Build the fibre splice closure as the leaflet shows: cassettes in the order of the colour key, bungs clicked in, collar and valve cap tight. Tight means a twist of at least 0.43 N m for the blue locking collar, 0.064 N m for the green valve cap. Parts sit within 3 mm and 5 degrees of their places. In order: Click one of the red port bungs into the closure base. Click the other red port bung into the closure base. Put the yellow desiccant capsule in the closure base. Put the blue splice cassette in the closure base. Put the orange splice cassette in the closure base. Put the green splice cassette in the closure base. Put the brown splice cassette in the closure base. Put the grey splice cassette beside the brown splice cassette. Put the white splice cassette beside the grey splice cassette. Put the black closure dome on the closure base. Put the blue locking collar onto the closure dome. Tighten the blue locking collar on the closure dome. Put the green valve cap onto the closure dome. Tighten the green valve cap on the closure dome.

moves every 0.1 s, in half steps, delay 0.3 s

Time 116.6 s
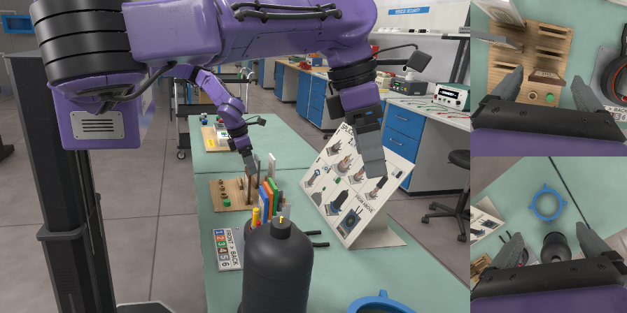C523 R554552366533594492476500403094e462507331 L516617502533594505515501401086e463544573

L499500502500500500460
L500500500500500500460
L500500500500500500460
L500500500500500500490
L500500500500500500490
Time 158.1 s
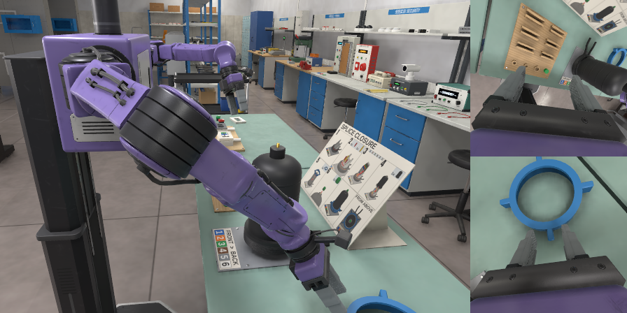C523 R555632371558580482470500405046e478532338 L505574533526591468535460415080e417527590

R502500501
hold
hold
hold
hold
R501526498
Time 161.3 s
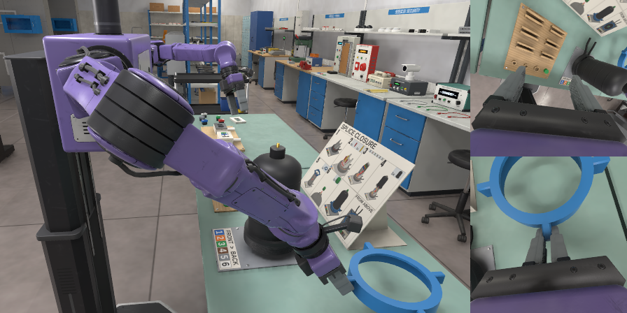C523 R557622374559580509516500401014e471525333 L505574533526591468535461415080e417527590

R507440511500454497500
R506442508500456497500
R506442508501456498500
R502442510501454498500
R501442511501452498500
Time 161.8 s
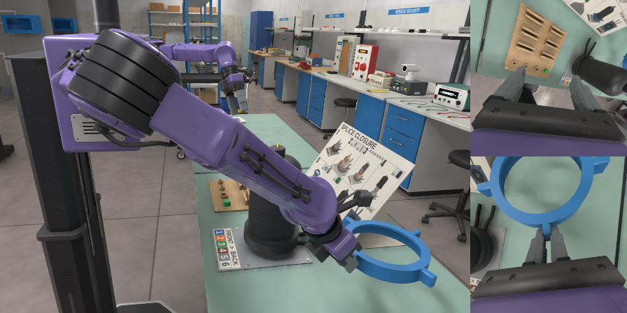C523 R558611377553580527547500412014e469517333 L506574533526591468535461415080e417527591

R501440511501452498500
R503440513503452500500
R503440513503452500500
R501442511500452500500
R500442510500452500500
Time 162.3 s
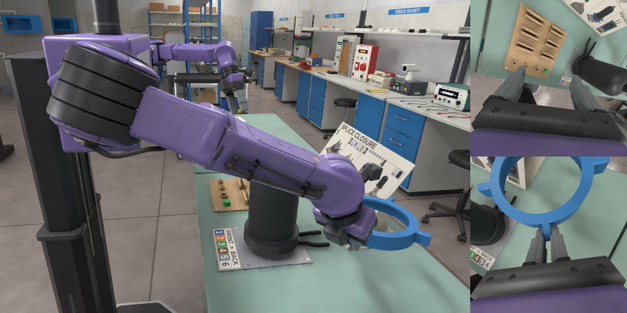C523 R559597379539580546577500436014e465519330 L505574533526591468535461415080e417527590

R498442509500452500500
R498442509500452500500
R501442508500454500500
R501442508500454500500
R500444510502454501500
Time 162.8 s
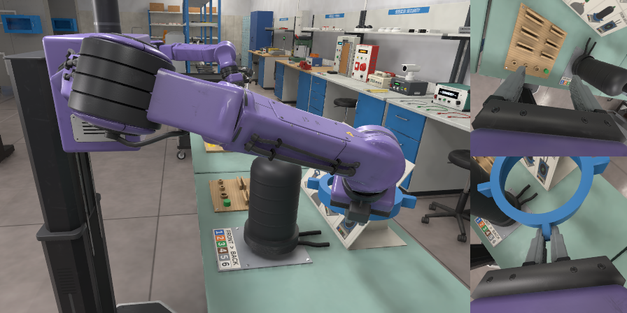C523 R559586381522580556593500464014e468517332 L505574533526591468535461415080e417527590

R497446510502452501500
R495450512502452501500
R496454515500452500500
R495458519500454500500
R492460525500454500500
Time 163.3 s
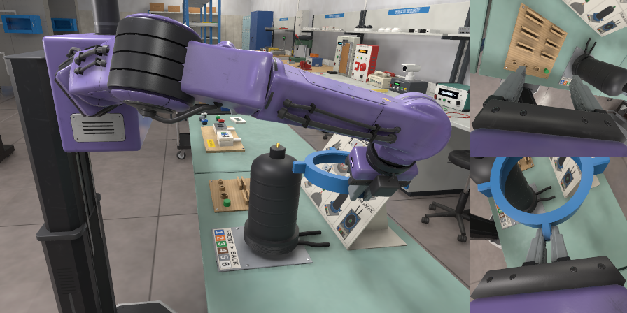C523 R558573383499580560600500503014e478512340 L505574533526591468535461415080e417527590

R488462539500454500500
R484462560499452502500
R478470586499452502500
R472482606500452503500
R466492620502452501500
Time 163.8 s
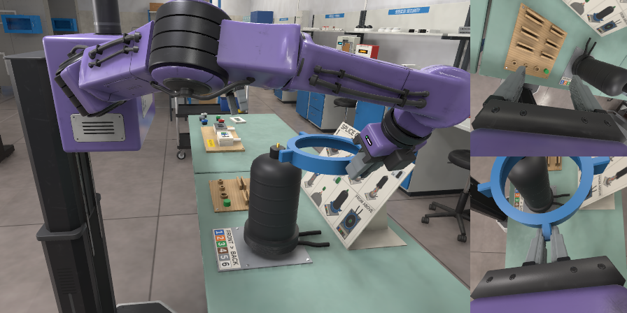C523 R557564389478580556593499537014e486507349 L505574533526591468535461415080e417527590

R465498624502452501500
R467504618502454501500
R469514610502456501500e535496573
R476540579502470501500e529510555
R486568548e523526532
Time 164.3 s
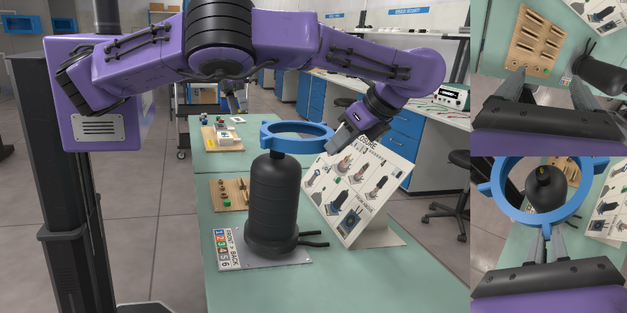C523 R550562414459580543573500568014e494505363 L505574533526591468535461415080e417527590

R493592518502496501500e517540511
R497596503
R500570497
R501536498
R500508500
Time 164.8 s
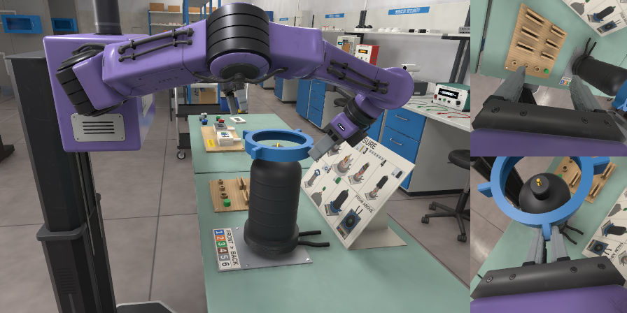C523 R547577425453580538563500578014e500510370 L505574533526591468535460415080e417527590

hold
hold
hold
hold
hold
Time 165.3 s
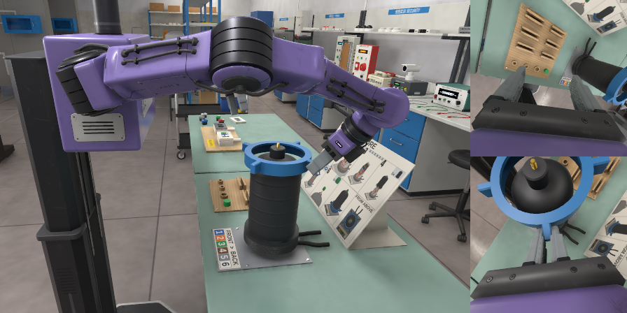C523 R547581425454580538563500577014e500512370 L505574533526591468535460415080e417527590

hold
hold
R497520497503500503500
R497542497
R497562497
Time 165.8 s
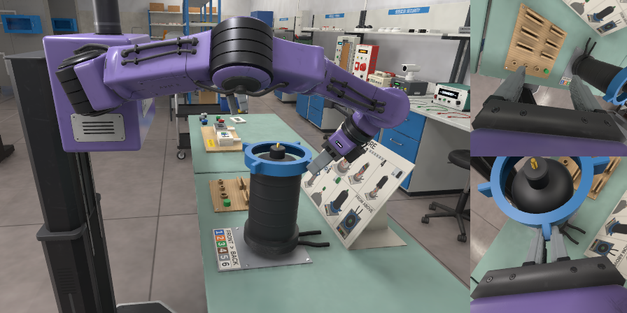C523 R547581425454580538563500577014e500512370 L505574533526591468535461415080e417527590

R498566499
R497566500
R497570500
R497578500
R500588500
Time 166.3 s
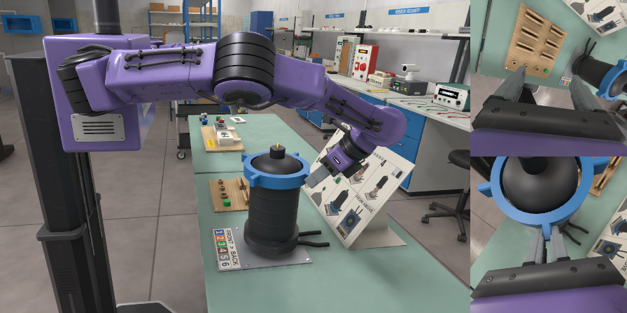C523 R547593424453579539563500577014e502518371 L506574533526591468535461415080e417527590

R500596500
R500598500
R499598502
R500594500
R497582500
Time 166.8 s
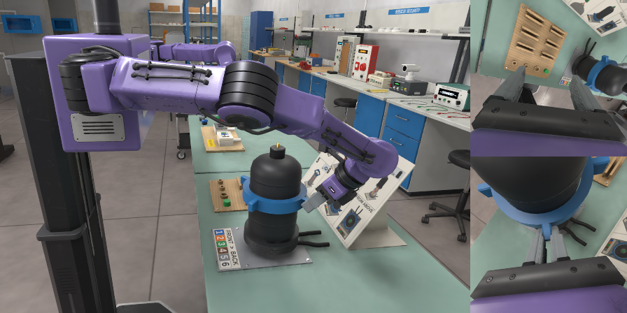C523 R547612424453579539563500578014e503530375 L505574533526591468535461415080e417527591

R498566499
R498542499
hold
hold
hold
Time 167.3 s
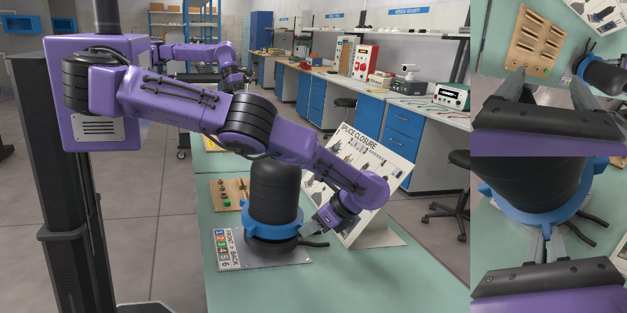C523 R547629424453579539563500577014e504542382 L506574533526591468535461415080e417527591

hold
hold
R500504500500500503500
R502512501
R502522501
R502528501
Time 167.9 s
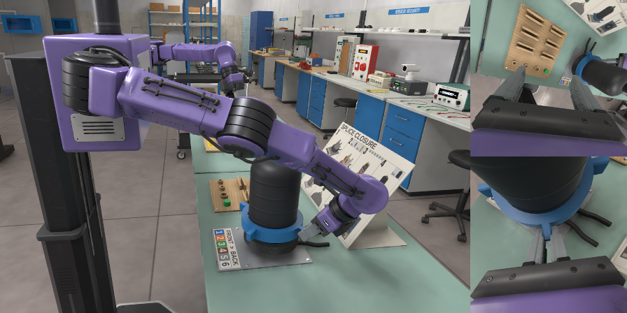C523 R547630424453579539563500577014e503543383 L505574533526591468535461415080e417527590

R500532500
R498532499
R498522499
hold
R500502500
